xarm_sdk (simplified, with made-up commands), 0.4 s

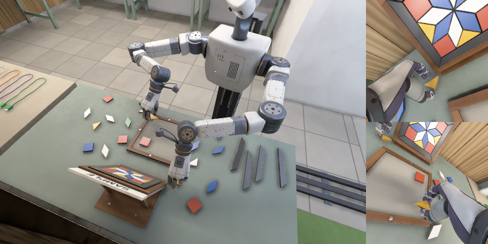R 523 -211 58, 0 0 -100, 100 -6 0, 19, tips 15 31 124, 24 66 125, 7 64 126, -10 42 56, -22 41 51. L 723 62 38, 0 0 -100, -95 -30 0, 39, tips 15 -20 125, 24 -74 125, 6 -74 125, -10 -41 66, -21 -39 60. Base. Camera 972 234 786, -54 -31 -78, -53 85 3
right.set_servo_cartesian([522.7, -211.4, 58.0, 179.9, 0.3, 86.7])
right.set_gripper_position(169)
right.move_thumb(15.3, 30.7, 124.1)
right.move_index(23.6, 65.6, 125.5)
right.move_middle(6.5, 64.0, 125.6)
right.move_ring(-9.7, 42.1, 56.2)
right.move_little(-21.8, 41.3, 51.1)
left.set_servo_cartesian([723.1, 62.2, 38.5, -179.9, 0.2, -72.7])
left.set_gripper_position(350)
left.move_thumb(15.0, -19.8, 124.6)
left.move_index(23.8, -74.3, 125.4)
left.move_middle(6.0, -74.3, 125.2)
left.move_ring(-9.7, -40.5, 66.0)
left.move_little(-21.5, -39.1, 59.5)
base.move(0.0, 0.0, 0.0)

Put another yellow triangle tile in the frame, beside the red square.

right.set_servo_cartesian([516.3, -139.8, 43.9, 179.9, -0.1, 101.0])
right.set_gripper_position(37)
right.move_thumb(16.0, 42.1, 120.7)
right.move_index(22.7, 60.4, 124.0)
right.move_middle(6.3, 58.0, 123.0)
right.move_ring(-9.8, 41.9, 56.2)
right.move_little(-21.2, 40.6, 51.9)
left.set_servo_cartesian([723.2, 62.5, 38.4, -179.9, 0.2, -72.7])
left.set_gripper_position(349)
left.move_thumb(15.1, -20.3, 124.0)
left.move_index(23.7, -74.4, 125.4)
left.move_middle(6.0, -74.5, 125.3)
left.move_ring(-10.5, -40.6, 66.1)
left.move_little(-21.3, -39.2, 59.5)
